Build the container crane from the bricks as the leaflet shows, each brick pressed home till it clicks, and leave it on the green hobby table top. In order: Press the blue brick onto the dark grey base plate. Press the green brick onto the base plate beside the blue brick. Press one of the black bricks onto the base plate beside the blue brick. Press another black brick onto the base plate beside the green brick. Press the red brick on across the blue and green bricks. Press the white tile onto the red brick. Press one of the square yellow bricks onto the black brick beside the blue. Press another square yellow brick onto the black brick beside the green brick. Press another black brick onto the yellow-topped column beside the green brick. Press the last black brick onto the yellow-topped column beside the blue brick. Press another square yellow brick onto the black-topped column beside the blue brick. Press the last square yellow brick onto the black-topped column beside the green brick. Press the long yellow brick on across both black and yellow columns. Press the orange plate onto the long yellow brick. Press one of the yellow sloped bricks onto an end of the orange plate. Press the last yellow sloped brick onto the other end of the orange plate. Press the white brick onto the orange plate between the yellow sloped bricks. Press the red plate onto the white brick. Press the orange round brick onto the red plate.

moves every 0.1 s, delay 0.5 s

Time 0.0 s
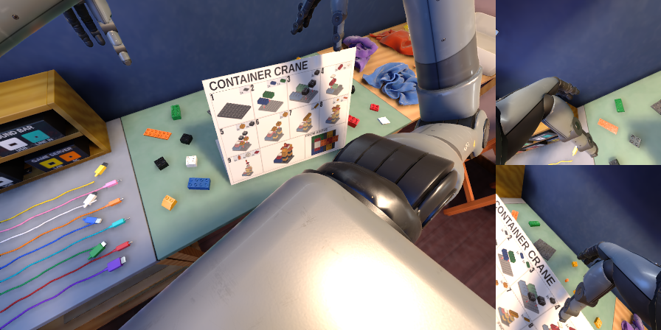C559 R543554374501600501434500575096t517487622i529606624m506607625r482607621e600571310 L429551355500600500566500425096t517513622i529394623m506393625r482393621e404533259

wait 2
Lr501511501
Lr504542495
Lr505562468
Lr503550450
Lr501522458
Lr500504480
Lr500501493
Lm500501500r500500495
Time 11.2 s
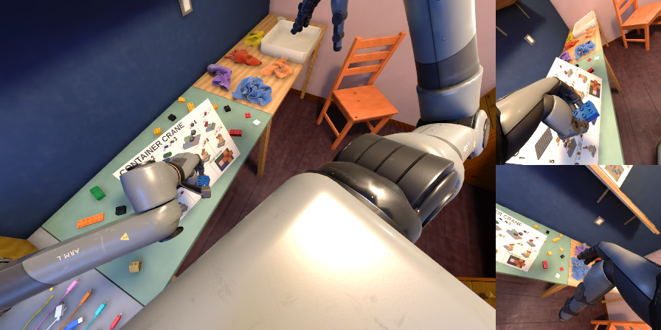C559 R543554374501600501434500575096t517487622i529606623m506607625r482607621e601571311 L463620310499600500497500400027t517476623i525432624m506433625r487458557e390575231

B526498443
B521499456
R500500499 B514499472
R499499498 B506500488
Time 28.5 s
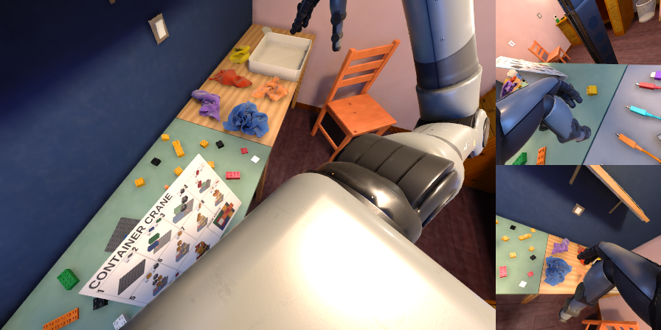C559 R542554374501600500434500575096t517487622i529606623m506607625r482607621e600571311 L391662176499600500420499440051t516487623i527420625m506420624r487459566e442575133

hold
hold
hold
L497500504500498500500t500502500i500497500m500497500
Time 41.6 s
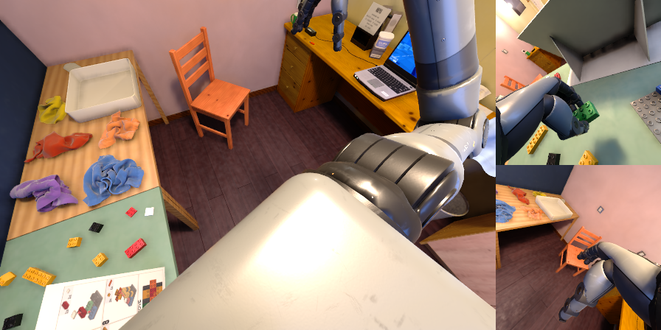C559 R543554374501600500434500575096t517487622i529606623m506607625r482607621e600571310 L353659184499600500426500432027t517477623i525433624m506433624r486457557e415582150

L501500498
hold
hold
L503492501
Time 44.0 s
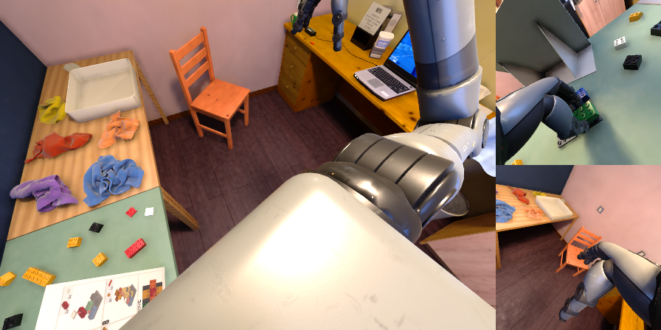C559 R543554374501600501434500575096t517487622i529606623m506607625r482607621e600571310 L367674141500600501419501441027t517477623i525433624m506433624r486457557e419584148

L499502503501501501500t502473492i499514496m500513495
L499506503t503472492
L500510501t503472491i499515495m500514494
L500509500
L500506500
L500503500
hold
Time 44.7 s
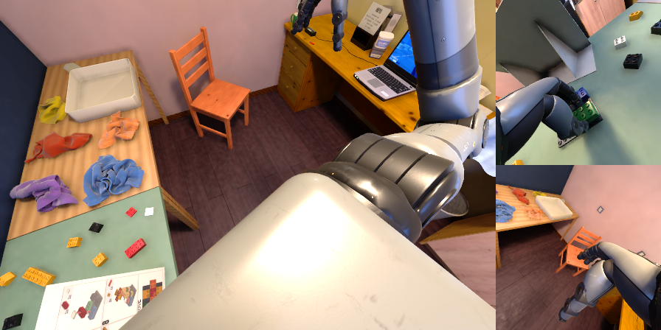C559 R543554374501600501434500575096t517487622i529606623m506607625r482607621e600571310 L367675142499600501419500442026t516476623i525434624m506434624r486457557e419585149

hold
hold
L500499499500499499500
L500497499500498499500
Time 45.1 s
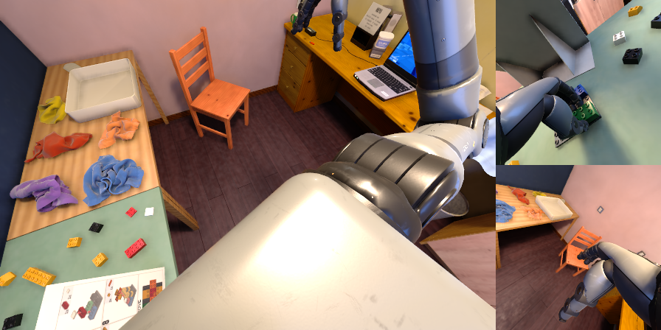C559 R543554374501600501434500575096t517487622i529606623m506607625r482607621e600571310 L367678142499600501419500442026t516476623i525434624m506433624r486457557e418587150

hold
L500500500
L500502500
L500504500
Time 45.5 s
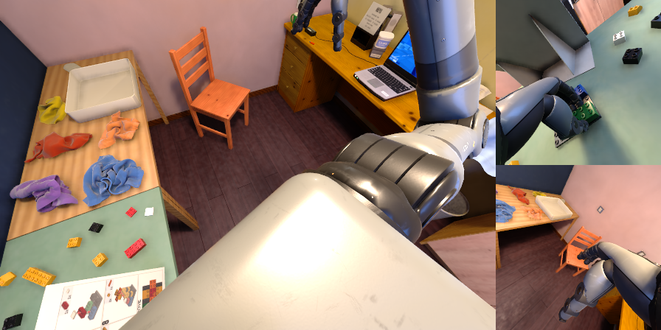C559 R543554374501600501434500575096t517487622i529606623m506607625r482607621e600571310 L367677142500600501419500441026t516476623i525434624m506434624r486457557e418587150

hold
hold
hold
L500506500
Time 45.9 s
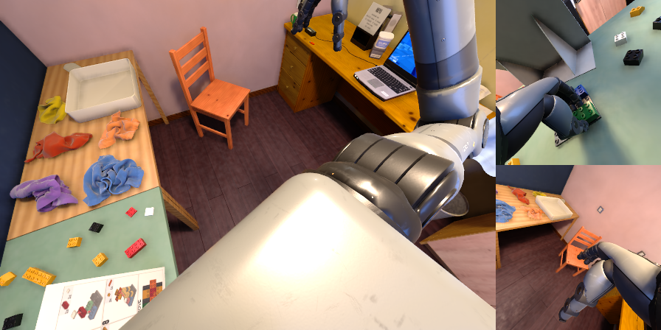C559 R543554374501600501434500575096t517487622i529606623m506607625r482607621e600571310 L367677142500600501420501440026t516476623i525434624m506434624r486457557e418587151

L500510500t504472491
L500513500
L500515500
L500516500
L500517500
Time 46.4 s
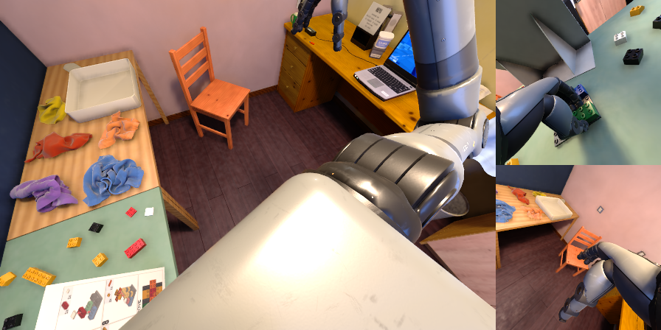C559 R543554374501600501434500575096t517487622i529606623m506607625r482607621e600571310 L367678142500600501420501440026t516476623i525434624m506434624r486457557e417587152

L498502499
Lt503471491i499513497m500512496
hold
hold
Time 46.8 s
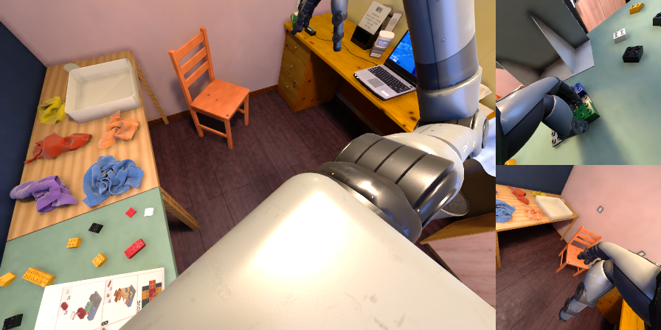C559 R543555374500600500434500575096t517487622i529606623m506607625r482607621e599571309 L366680141500600501420501441025t517476623i525434624m506434623r486457557e414589154

L500502500
L500502500
Lt501485496i499507498m500507498
L500501500t500499500i500499500m500500501
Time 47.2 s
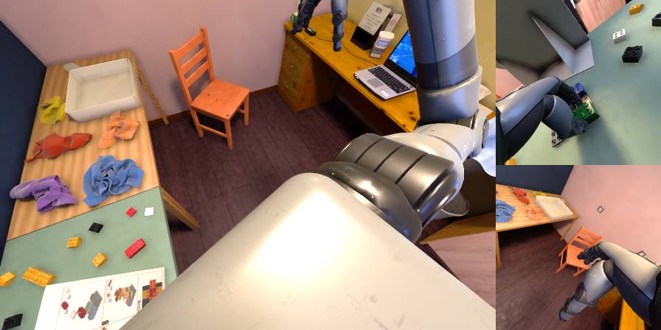C559 R543554374501600501434500575096t517487622i529606623m506607625r482607621e600571310 L367679142501600501420501441026t517475623i525433624m506433624r486457557e416588154

Lt500501500m500499500
L500500500t500501500i500499500m500498500
L499497500t500501500i500498500
L499492500t500502500i500497500m500498500
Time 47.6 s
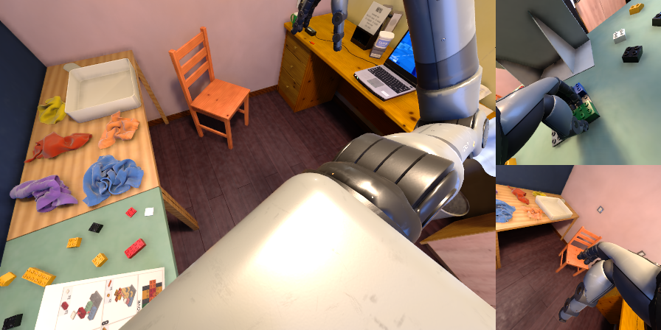C559 R543554374501600500434500575096t517487622i529606623m506607625r482607621e600571310 L366679142500600501420501440026t516476623i525433624m506433624r486457557e416588153

L500487500t500508500i501491500m500492500r500501504
L501484499t500511500i501487500m500487500r500502506
L500476499i501490500r500502507
L499464500r500501505
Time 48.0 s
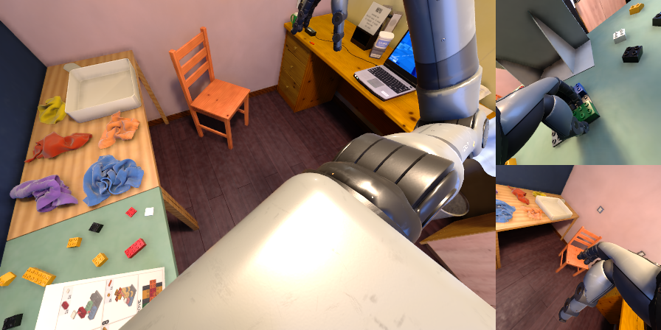C559 R543554374501600501434500575096t517487622i529606623m506607625r482607621e600571310 L367679142500600501420501440031t516478624i526431624m506431624r486457557e417588153

L500466500r500500504
L501483500
L500496500t501500500
hold
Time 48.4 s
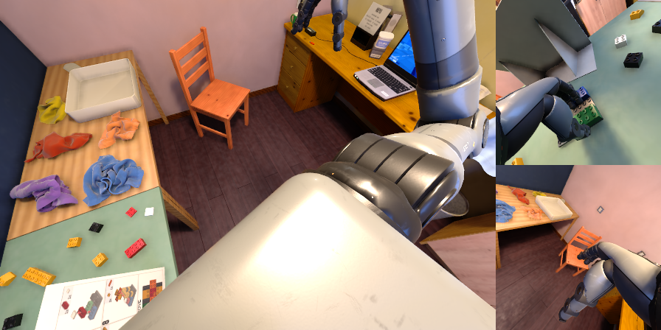C559 R543554374501600501434500575096t517487622i529606623m506607625r482607621e600571310 L367672142500600501420501440052t516488624i527419624m506419625r487460563e420584147

L499501500
L501501500
L503503500501497500500
L507506499502492501500
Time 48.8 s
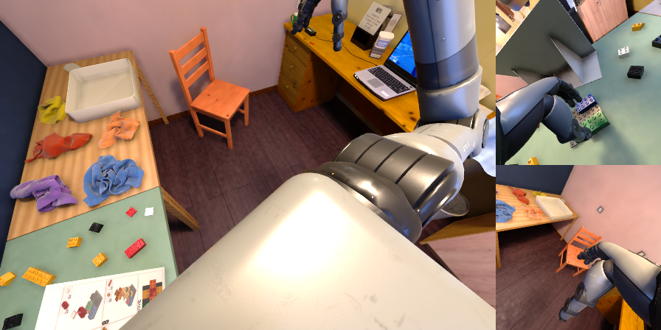C559 R543554374501600501434500575096t517487622i529606623m506607625r482607621e600571310 L366663142500600501420501440055t516490624i527418624m506418624r487460566e423579143

L512509496502486501500e518511496
L516511492503480501500e527518497
L522512486503474501500e534521497
L529511479503469501500e542520496
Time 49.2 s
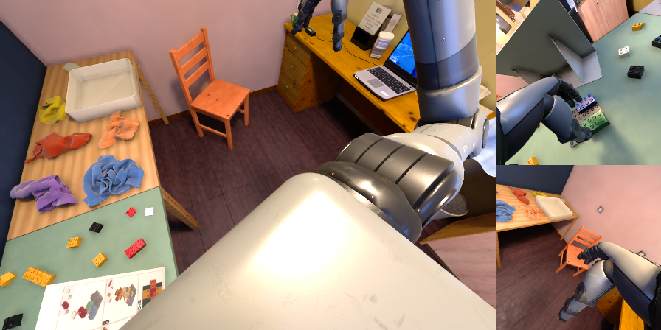C559 R543554374501600501434500575096t517487622i529606623m506607625r482607621e600571310 L367663142500600502421501439055t517489624i527418624m506418624r487460567e423579143

L536510470502465500500e548519498
L543507462501462499500e551518501
L550504455500460498500e553515505
L557501451499460498500e553511507
